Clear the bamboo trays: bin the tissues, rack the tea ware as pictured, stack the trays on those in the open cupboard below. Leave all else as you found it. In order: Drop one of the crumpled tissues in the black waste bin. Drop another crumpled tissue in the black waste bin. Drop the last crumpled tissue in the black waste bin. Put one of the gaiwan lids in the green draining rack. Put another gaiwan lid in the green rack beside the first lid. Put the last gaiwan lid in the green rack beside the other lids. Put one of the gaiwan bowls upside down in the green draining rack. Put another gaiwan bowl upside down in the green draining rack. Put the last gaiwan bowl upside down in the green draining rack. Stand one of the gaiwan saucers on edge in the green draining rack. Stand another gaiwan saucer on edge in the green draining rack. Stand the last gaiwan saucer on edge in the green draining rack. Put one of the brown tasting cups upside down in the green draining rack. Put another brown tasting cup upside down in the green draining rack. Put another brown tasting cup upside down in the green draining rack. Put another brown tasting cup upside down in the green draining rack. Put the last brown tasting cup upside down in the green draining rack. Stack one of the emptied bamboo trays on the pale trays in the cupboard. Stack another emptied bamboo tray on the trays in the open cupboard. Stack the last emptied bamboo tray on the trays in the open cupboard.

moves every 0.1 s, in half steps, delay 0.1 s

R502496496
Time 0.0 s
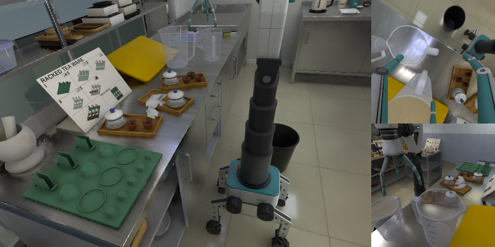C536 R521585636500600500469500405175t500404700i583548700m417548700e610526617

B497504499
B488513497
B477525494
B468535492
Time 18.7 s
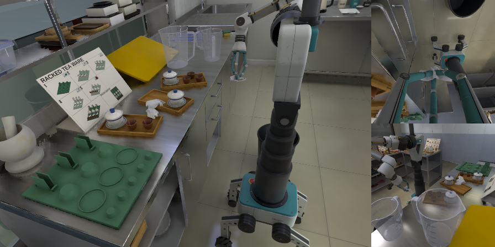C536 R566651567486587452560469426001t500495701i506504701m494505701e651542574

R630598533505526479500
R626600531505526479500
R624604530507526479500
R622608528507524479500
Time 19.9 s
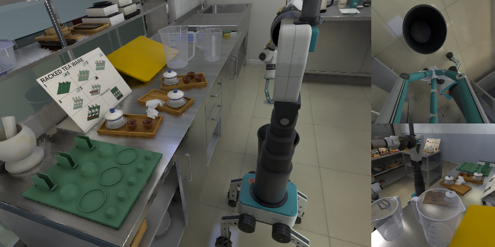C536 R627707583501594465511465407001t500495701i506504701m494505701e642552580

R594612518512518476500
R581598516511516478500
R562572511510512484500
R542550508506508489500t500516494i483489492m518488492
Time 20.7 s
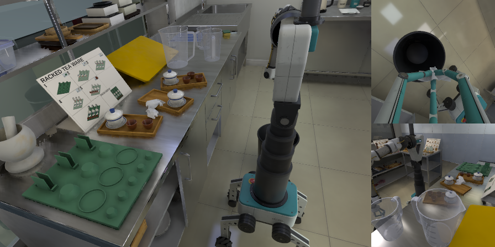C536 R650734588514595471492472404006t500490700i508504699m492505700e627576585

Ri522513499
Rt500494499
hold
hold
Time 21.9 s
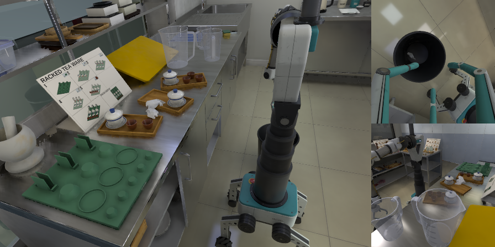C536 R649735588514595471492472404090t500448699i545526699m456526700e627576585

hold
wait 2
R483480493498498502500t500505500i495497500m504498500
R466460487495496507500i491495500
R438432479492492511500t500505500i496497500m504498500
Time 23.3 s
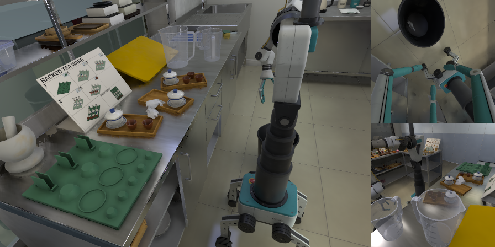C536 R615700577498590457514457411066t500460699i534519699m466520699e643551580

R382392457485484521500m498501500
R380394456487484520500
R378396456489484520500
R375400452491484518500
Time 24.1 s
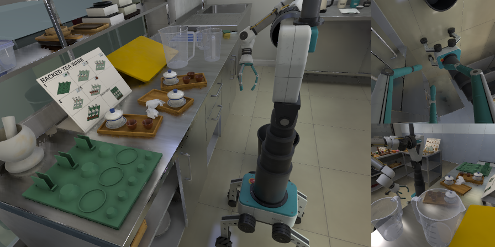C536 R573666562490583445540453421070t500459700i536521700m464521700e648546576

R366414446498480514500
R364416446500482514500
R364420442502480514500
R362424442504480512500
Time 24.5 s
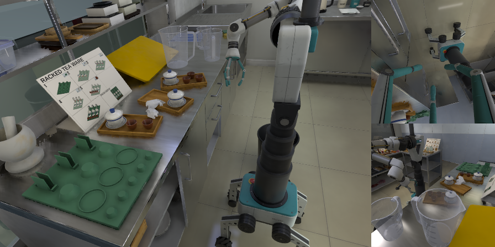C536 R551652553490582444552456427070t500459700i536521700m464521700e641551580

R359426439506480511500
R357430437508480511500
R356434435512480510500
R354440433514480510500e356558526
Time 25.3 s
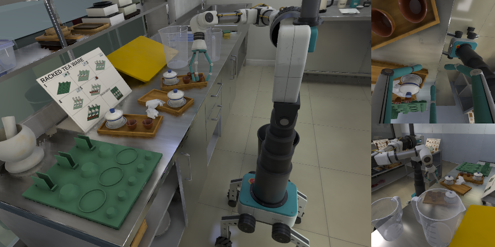C536 R503632533494588453572472437070t500459700i536521700m464521700e599571591

R351464424529478504500
R350472420531480505500e306498439
R350478420535480505500
R350484418539480502500
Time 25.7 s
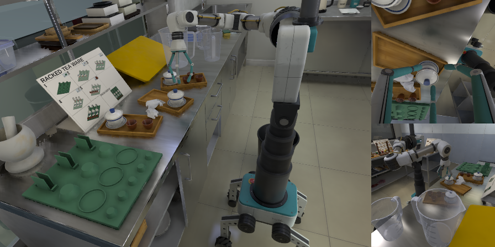C536 R477627522498595468581482444070t500459700i536521700m464521700e565575584

R352490418541480502500
R365496422539482502500
R382500431535484503500
R414500451529488502500
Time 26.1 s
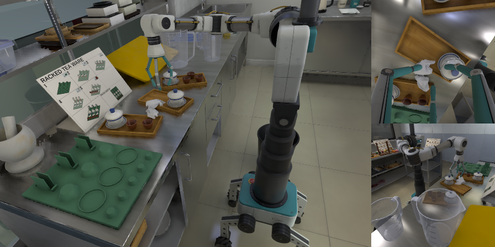C536 R453626510501599489587494451070t500459700i536521700m464521700e534571566

R442500466521492503500
R469500483
hold
hold
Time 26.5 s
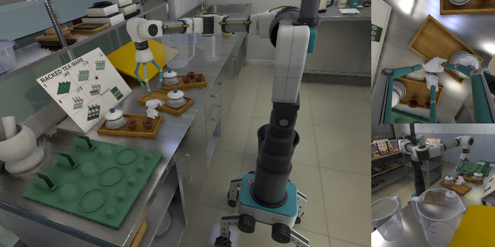C536 R443626505501600500589499454070t500459700i536521700m464521700e521568552

hold
R502498498500500500500
R502498498
hold
R504508499
R506524501
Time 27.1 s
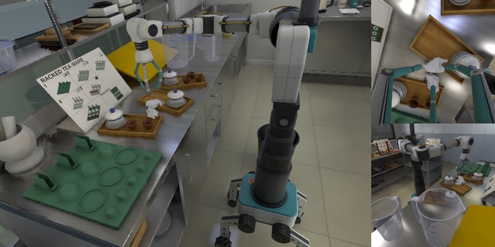C536 R443626506500600500589500455070t500459700i536521700m464521700e521568552

R509544503e507518509
R509558503
R506564501500502500500
R506566499
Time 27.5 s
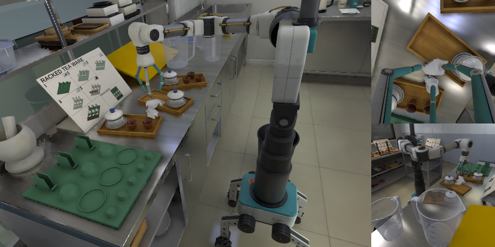C536 R444632506500600500589500454070t500459700i536521700m464521700e522570553

R504558497
R504548497
R502532498t500506500i495497500m505497500
R502518498t500511500i490494500m510494500
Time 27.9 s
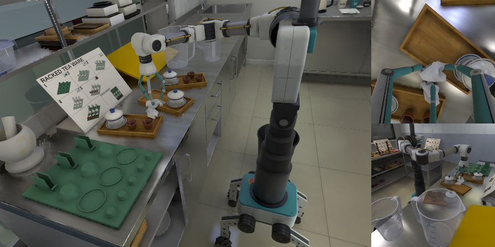C536 R444643507501600500589500454070t500459700i536521700m464521700e523576553

Rt500512500i489494500m511494500
R500502498t500513500i489494500m511494500
Rt500513500i489494500m511494500
R502500498t500513500i489493500m511494500
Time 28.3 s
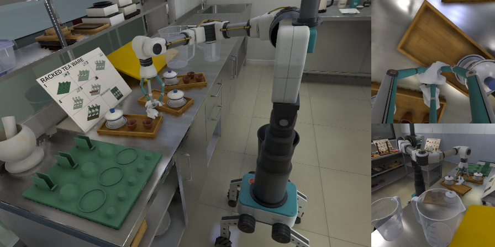C536 R444646507500600500589500454043t500473700i525515700m475514700e524577553

R502500498t500513500i489493500m511494500
R502500498t500506500i490494500m510494500
R502500498t500506500i495497500m505497500
Rt500506500i495497500m505497500
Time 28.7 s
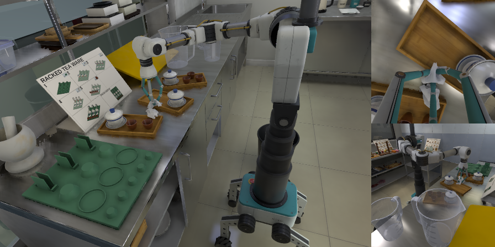C536 R444646507500600500589500454012t500489700i511506700m489507700e524577553

Ri495497500m505497500
Rt500506500i495497500
Rt500506499i494497499m505497499
Rt500507499i493496499m506496499
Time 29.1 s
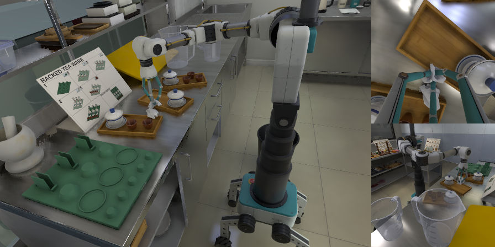C536 R444646507500600500589500454002t500494701i507504701m494504701e524577553

Rt500504499
Rt500503499i497498499m507495499
Rt500508497i491495496m508495496
Rt500513495i486492494m513492494
Rt500517493i481489491m518489491
hold
R501488496
R501470496
R501446496
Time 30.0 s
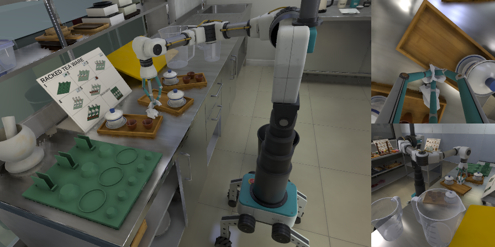C536 R444646507500600500589500454000t500494701i506504701m494504701e524577553

R502428498
R502426498
R502438498
R502458498
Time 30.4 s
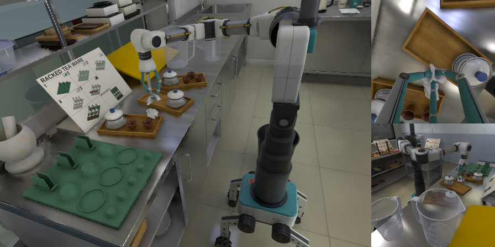C536 R444636507500600500589500454000t500494701i506504701m494504701e523573554

hold
R500490498
hold
hold
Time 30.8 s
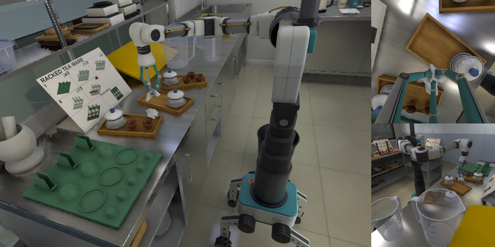C536 R444631507500600500589500454000t500494701i506504701m494504701e523571553

hold
hold
hold
R504500497
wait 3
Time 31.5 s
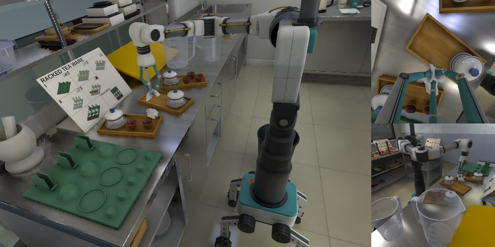C536 R444631507500600500589500454000t500494701i506504701m494504701e523571553

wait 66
R509476503498500502500
R518456513494502503500e520480527
R549444543484508504500
R580448571475516506500
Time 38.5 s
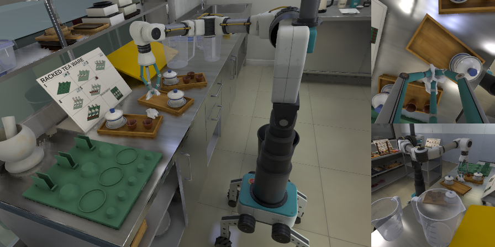C536 R445629507500600499589500454000t500494701i506504701m494504701e524570555

R610460596466522505500
R626466606462526506500
R633476605462526506500
R637484600466528503500e693508596
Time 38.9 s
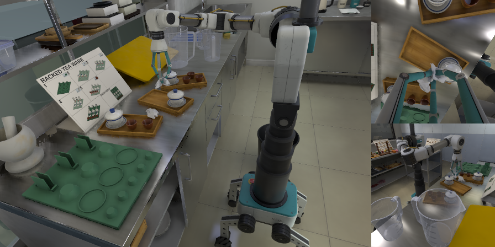C536 R460622520495598483583495445000t500494701i506504701m494504701e544570574

R640496594470528501500e698500577
R639504590472528500500e701492558
R641516586475526498500e700488540
R642524581479526497500e696476523
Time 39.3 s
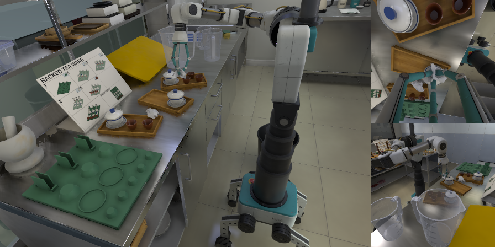C536 R483620536488593466573486434000t500494701i506504701m494504701e577571588

R643534577483526495500
R645540573485526494500
R644550567487526492500
R643556563489526492500
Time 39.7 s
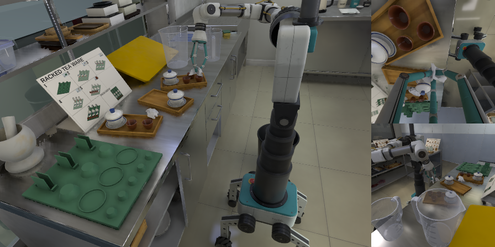C536 R506625549484589458562477425000t500494701i506504701m494504701e609566590

R641562559493524491500
R640566555494524489500
R637570552496522488500
R637576548498522486500
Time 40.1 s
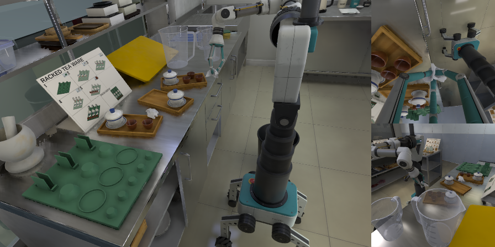C536 R529635560481588456549469419000t500494701i506504701m494504701e634557584

R635580546500522486500
R634584542502522486500e563460460
R632586541504522485500
R631588537505520483500
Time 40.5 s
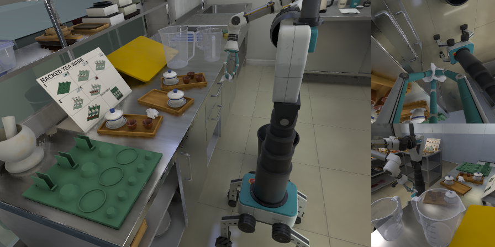C536 R552649568482588457536465413000t500494701i506504701m494504701e647548577

R631592535505520483500
R628594531507520483500
R628596529507520483500
R626598527509518480500
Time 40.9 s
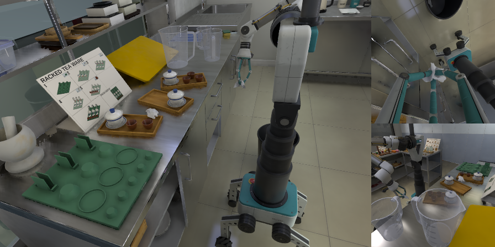C536 R574665575485591461522464409000t500494701i506504701m494504701e652543573

R623600526509518480500
R621602524509516480500
R621604522511516480500
R620606520511516478500
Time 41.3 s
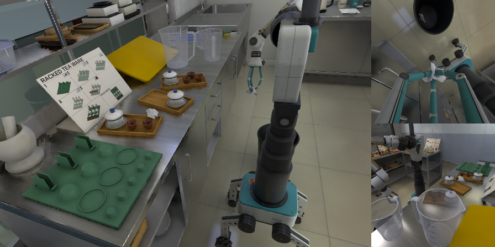C536 R595682580491594466509467406000t500494701i506504701m494504701e651542573

R618608518513516478500
R616608519513516478500
R616610517513516478500
R614610517513516478500
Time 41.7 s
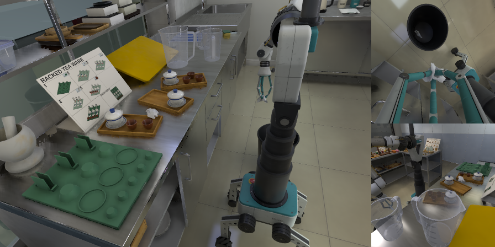C536 R615701584500596472496472404000t500494701i506504701m494504701e646547578

R614612515515514478500
R611610513515514478500
R603602511513512478500
R589588511511512480500
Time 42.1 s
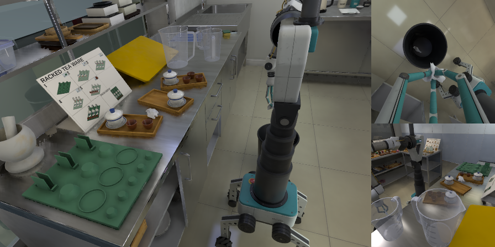C536 R635720587510597478484479403000t500494701i506504701m494504701e638559583

R566566508510508484500
R545546503509506491500t500515494i483489492m517489492
R524526500505502495500t500501497i496497496m504497496
R512514498t500475500i520511499m480511499
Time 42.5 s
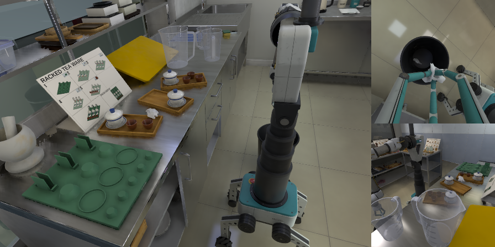C536 R648733590518597482477486404000t500494701i506504701m494504701e631571585

Rt500466500i537520499m463521499
Rt500459500i537521500m463522500
Rm478513499
hold
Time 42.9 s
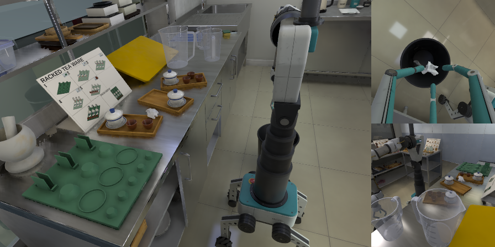C536 R650735590519597482477487404071t500460700i537521700m463522700e630574585

Ri502501500
hold
hold
hold
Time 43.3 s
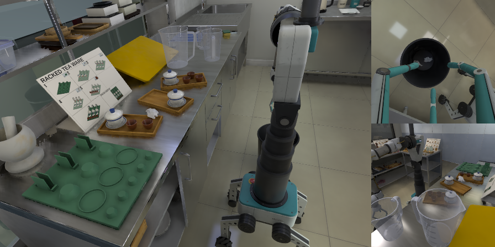C536 R650735590519597482477487404090t500449699i545526699m456526699e630574585

R497494492
R497494490
hold
hold
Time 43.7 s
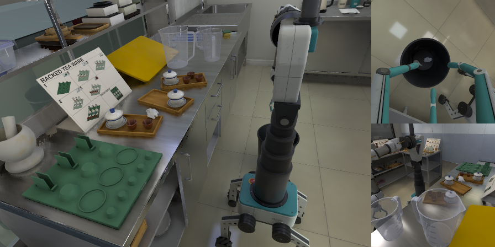C536 R650735590519597482477487404090t500449699i545526699m456526699e630573585

hold
hold
R483480493498500500500t500502500i498499500m502499500
R466460487494500503500t500505500i493496500m504497500
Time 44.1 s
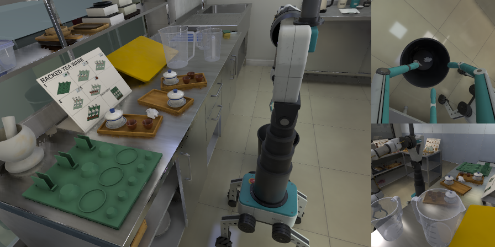C536 R650735590519597482477487404090t500449699i545526699m456526699e630573585

R439430483491500505500t500505500i495498500m504497500
R421408476487500506500t500505500i496498500m504497500
R405390472483498507500t500505500i496498500m504498500e544428485
R394382470481498509500t500505500m504498500
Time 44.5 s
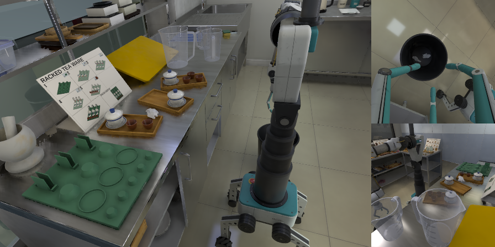C536 R642726588517596479477483404079t500454699i539523699m460523699e634565584

R390380468481498509500t500504500i495497500m505497500
R390382466481498509500t500501500i499499500m501499500
R387384465481498509500m501500500
R387386465483498509500
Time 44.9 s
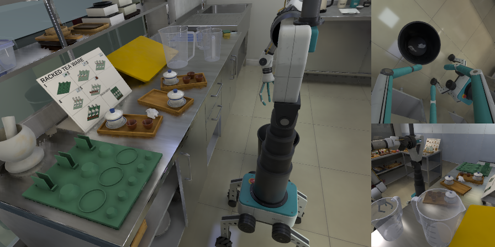C536 R623707582512594469479472406069t500459699i535520699m464520699e642552580

R385386463483498509500
R385388461485498508500
R380392458485498508500e513498492
R380396456487498508500
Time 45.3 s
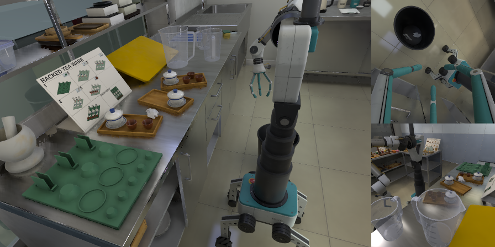C536 R604688576508592461482463409070t500458699i536520699m464521699e647546577

R377398452489498508500
R377400450491498507500
R376404446491498507500
R374408444
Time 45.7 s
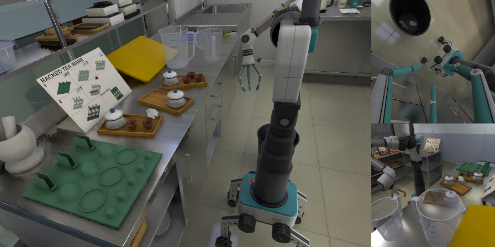C536 R583671568505590456485457411070t500458699i536520699m464521699e648547576

R374410442495498505500
R372414441497498505500
R371418437497498507500
R368422433499498506500
